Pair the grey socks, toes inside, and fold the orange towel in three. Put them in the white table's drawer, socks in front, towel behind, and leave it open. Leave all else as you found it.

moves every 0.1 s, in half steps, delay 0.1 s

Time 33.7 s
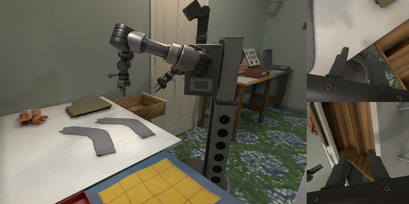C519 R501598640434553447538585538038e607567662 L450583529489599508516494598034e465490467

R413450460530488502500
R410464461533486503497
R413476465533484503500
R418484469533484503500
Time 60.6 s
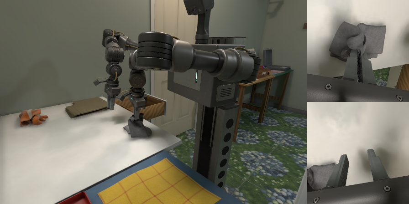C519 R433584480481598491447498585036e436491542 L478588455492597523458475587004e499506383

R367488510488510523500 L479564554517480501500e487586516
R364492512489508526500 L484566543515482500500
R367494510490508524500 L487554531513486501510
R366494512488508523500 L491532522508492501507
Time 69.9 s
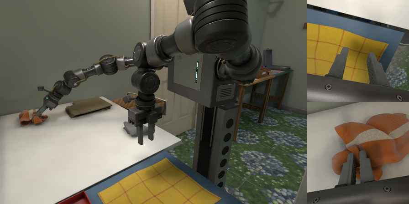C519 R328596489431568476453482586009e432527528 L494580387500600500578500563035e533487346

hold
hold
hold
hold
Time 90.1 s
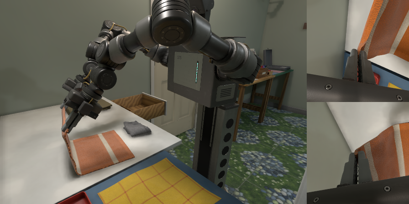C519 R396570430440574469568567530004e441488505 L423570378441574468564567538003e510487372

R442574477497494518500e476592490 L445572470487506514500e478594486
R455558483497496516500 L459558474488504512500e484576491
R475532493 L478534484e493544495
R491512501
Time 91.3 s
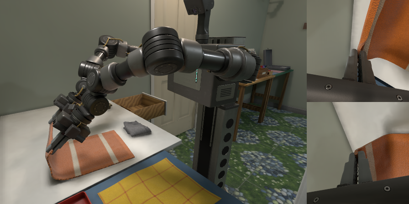C519 R387581425435567465560574531004e438502503 L414581373434567466559574531003e506502370

hold
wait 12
R520512509503498497500 L527512503502498494500
R544522514506496492500 L554522510505496489500
R558534523507496488500 L571534517506496487500
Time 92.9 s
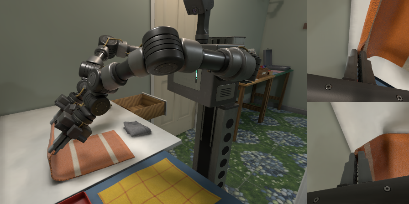C519 R391583426437569465561572533004e438502503 L419583375437570467562571533003e507501368

R562544529507496488500 L571542522505496489500
R557554533507498490500 L565552526505496489500
R552558535508500492500e496520505 L558558527502498490500
R543558532e497522497 L549560523501500492500
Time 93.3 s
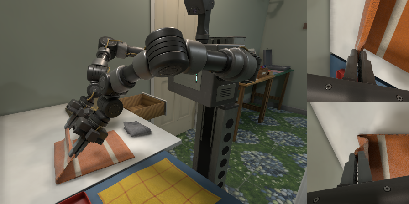C519 R403593431443575467566566537004e437504505 L432592380442575468565566537003e508504366

R535558526503500497500 L540560517
R528556521 L531556513
R520552519503502499510e495542502 L524552510499498497510
R516536518502502501507e497530503 L520534509499498497507
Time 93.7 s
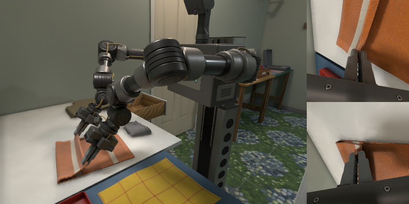C519 R410603435444576468567565537004e436511505 L438603383443576469567565537007e507510366

R513516514502500501520e497516507 L518516508500500500516
R519502512e498504506 L519502512500500500500
R521494511500500500520e499494502 L523496512500500500522
R525490513501500498500e500488504 L524488515501500498500
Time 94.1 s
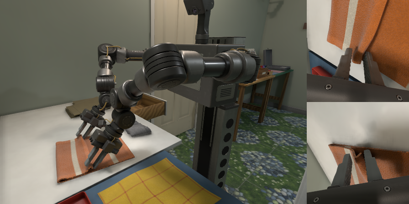C519 R413604437444576468566565537034e435512506 L442604385444576468567565537033e507511366

R528486516502500494500 L528484516502500494500
R538468523507500488500 L538468523507500488500
R552452531514500478500 L552452531512500477500
R568452544519500465500 L566452544519500465500
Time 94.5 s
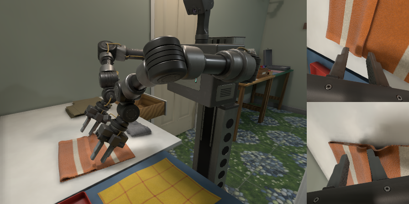C519 R421598442451582472572557541034e436505508 L450598390451583472572557540033e509504365

R578464555526502455500e506444522 L577464555526500455500e512452498
R580482563529502447500e504458521 L581482561529500447500e508466501
R577496564532500446500 L578496562530500445500
R565504556528500451500 L566504554528500451500
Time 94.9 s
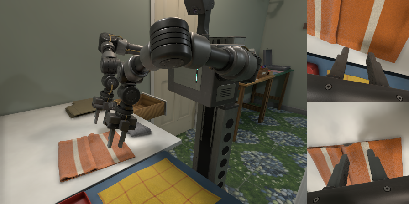C519 R437594454481598490585522548034e436497513 L466593401482598490585521548033e510497365

R550504545522500459500 L553504544522500459500
R531502524513500475500 L531502529512500477500
R513500510 L512500512506500492500
hold
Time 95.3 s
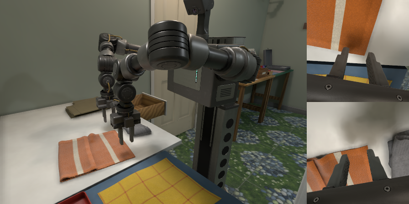C519 R443594460500600500587500549034e436498515 L473594408500600500587500549033e510499366

hold
hold
R507518494499500502500 L509518495497500501500
R514536488498500506500 L517536490497500503500
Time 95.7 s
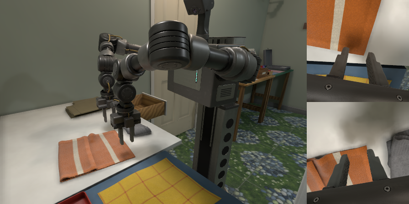C519 R444595460500600500587501549034e435499514 L474595407499600499587501549033e510499365

R517548486498500506500 L522548485498500506500
R515548485498498506500 L520550485498500506500
R511542489496500505500e501524483 L513544490498500506500
R507534494497500503500e501518487 L508534497
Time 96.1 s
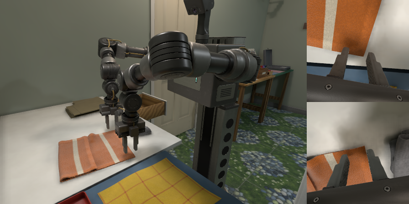C519 R447605457496600498587505549034e435505509 L478605404496600498587505549033e511506362

R504530500e499520493 L504528500
R501526498500500500491 L500524500500500500492
R496516498 L496516498
R494506498500500500483 L495506496500500500484
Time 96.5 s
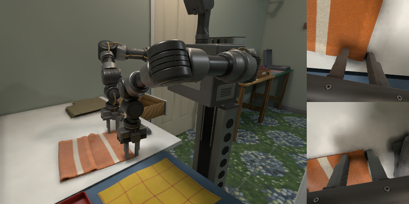C519 R447609457495600497587506549034e435508508 L478609404495600497587506549027e510509362

R491508496 L492506494
R493508497501500498490 L492506494501500498491
R491508496 L492506494
R491508496503500499495 L493506495501500498495
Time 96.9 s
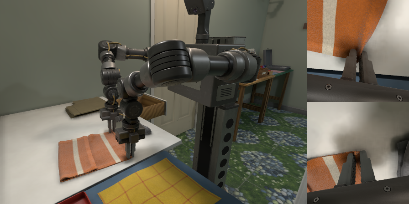C519 R446609456495600497587506549010e435508508 L476609404495600497587505549007e510509362

R489508495503500499495 L490506493
R491508496 L490506493
hold
hold
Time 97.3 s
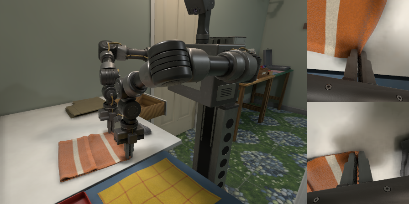C519 R445609455495600497587506549005e435508507 L475609403495600498587505549004e510509362

R497508501500500500490
R497506501 L499504497
R497494501 L499492497
R497482501 L499482497
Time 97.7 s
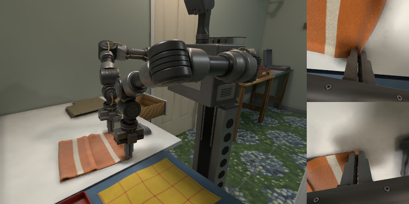C519 R444608455495600497587506549004e435508508 L475608403496600498587505549004e510509362

R497484501 L498482499
L500490500
hold
R501498498
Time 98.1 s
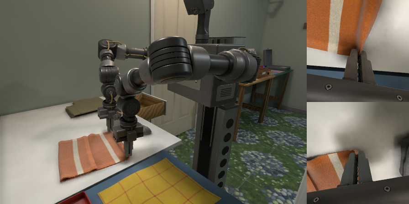C519 R444606455495600497587506549004e435507508 L475606402496600498587505549004e510507362

hold
R493488495 L493488497
R482468490501500498500 L481468489
R468448482502500496500 L467448481501500498500
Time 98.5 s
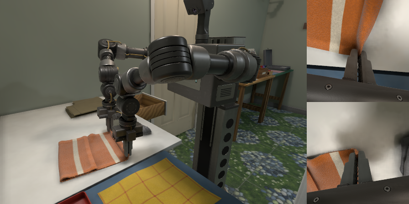C519 R442603454495600497587505549004e436505508 L473603401496600498587505549004e511505362

R459440478 L456440475
R447442471500500500500 L444442469
R435450463498500504500e514468478 L431450462498498504500
R423462456497500507500e515478470 L423462456495498507500
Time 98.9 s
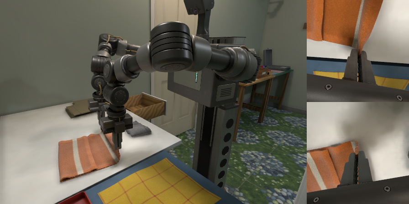C519 R432592448496600497587505549004e438497506 L462592395496600498587505549004e511498365

R418476454496500509500e516490463 L418474454493500510500
R414492452493500510500 L414492452493500512500
R417512451493500512500 L414512452493500512500
R421528455494500513500 L421528455493500512500
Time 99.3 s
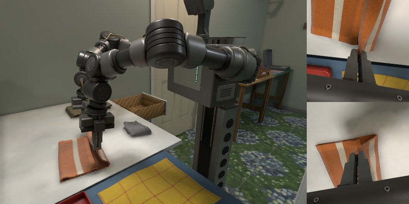C519 R415589438489599494586512549004e441498497 L445589385489599494586512549004e506499371

R430538461494500513500 L431538462493500512500
R442542468493500510500 L443542467495500511500
R455546474493500510500 L455546474496500509500
R464544478496500509500 L463544480494500508500
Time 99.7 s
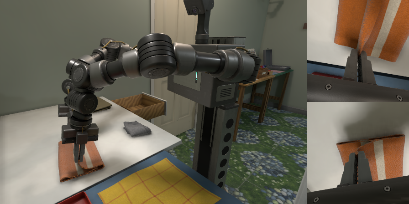C519 R402597431483598490585520548004e443508489 L432597378483598491585519548004e502508377

R468542482497500507500 L468542482494500508500
R474532484496500505510 L474532484497500507510
R482518490498500504507 L481518489498500504507
R484504491498500504523 L482502492498500504521
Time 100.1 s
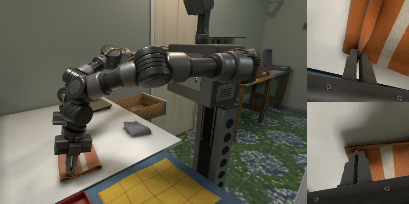C519 R396604428479597488584524548014e445515484 L426604375479597488584524548012e499514381

R482494490498500506500 L482496490
R481486489498500506527 L481486489498500504527
R482478490498500504500 L482478490498500506500
R494458498499500502509 L494458498498500504513
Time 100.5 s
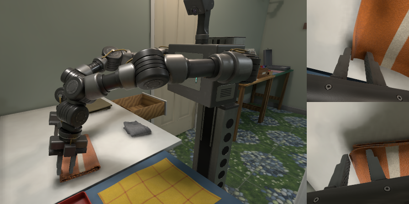C519 R393602426477596487584527548038e447516482 L423601373477596487584527547038e498515383

R515436506502500501500 L512436512504500502500
R544432519507502499505 L534432537513502501505
R574450532512502497500 L557450559523504501500
R590474539517502496500 L570474576532506503500
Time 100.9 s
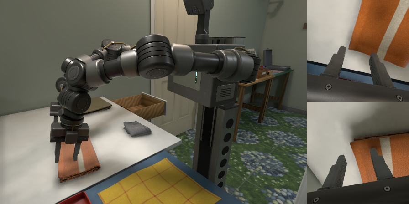C519 R401590429477597491584524548045e445504487 L429590380475597495584524548044e504504373

R596496541518502494500 L575494580533508503500
R588510538518504494500 L568506575532508503500
R572514531516504494500 L556512561526506500500
R547512522511502496500 L538510543520502500500
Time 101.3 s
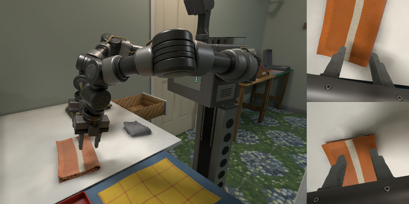C519 R418590437480598503586516549045e444500490 L442589394473595516586516548044e514504358

R524508510 L519506521
hold
hold
hold
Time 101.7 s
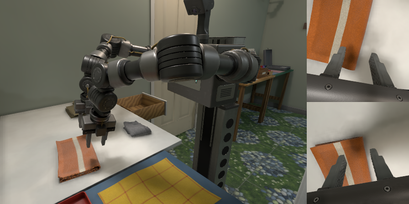C519 R421591438481598505586515549045e444500490 L444590397473594520586514549044e515506356

hold
hold
R496520494 L493522497500502500500
R492540488 L486542496
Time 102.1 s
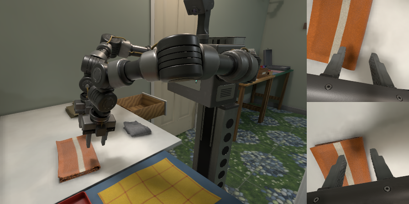C519 R421592438481598505586515549045e444501489 L444591397473594520586514549044e515506357

R492556483501502498500 L483558495
R490558483 L481558494
R494550489 L487550494
R498538495499500502500 L494538498499502502500
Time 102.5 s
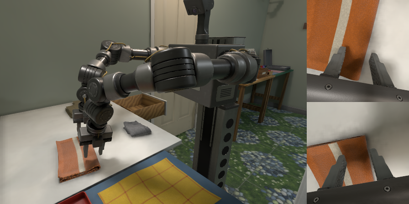C519 R419604434482598506587513548045e445510484 L441603396474594521587513548044e512514359

R499530497 L497528501
R500526500499500502490 L500526500500500500490
R494514498 L495516496
R491506496500500500478 L492506494500500500482
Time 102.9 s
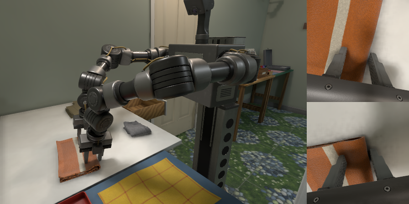C519 R418608434480598505587515548036e445513484 L440607396473594521587514548034e511518360

R489506495 L490504493
R491506496501500498490 L490504493500500500490
R489504495501500498490 L488504493500500500490
R489504495501500498492 L490506493501500498493
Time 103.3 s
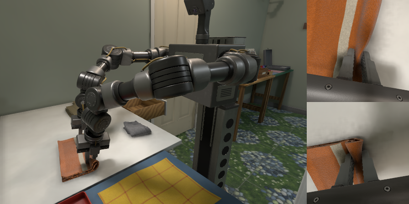C519 R417608433481598505587515548016e446514482 L438607395473594521587515547014e511518361

R487504494503500499492 L488504493499500497493
R487504494503500499493 L490504493499500497495
R491504496500500500494 L492504494500500500495
R496506500500500500494
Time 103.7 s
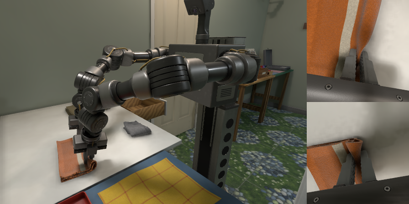C519 R415607431481598505587515548012e447515480 L436607394473594521587514547008e510518362

hold
R497500501503500499500 L501500498
R496480500510502502500 L497480497
R496454500517504507500 L495454496
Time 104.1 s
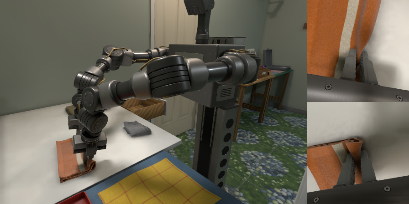C519 R414606431480598507587514548012e448514479 L436605393473594521587514547008e510517362

R498432499517504512500 L497434497497500501500
R504420502514504517500e529444473 L504422500496500505500
R512410507505502524500e513420501 L512412507491500516500
R519404512496502531500e501402529 L519404511486500527500
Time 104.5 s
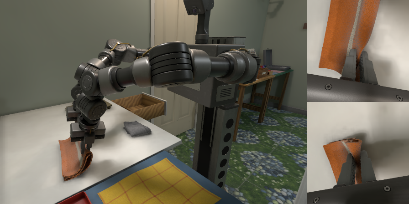C519 R415591432469594516586521547011e453503474 L436590393468593518586520547008e513507359

R528400516487502536500e503388545 L528402516481500533500
R531400520482500538500e512390542 L532398518480500537500
R530414517481500533500e516414533 L530414517481500533500
R522436514485500524500e521436518 L521434511486500527500
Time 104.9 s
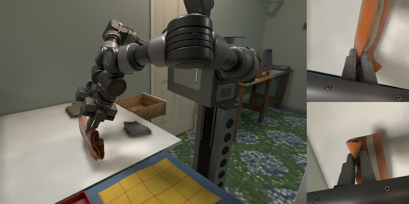C519 R421571435446584505577547543011e455482483 L442570397447584506578546543008e522494353

R512466507492500514500e517462505 L511466505491500516500
L502490501
hold
hold
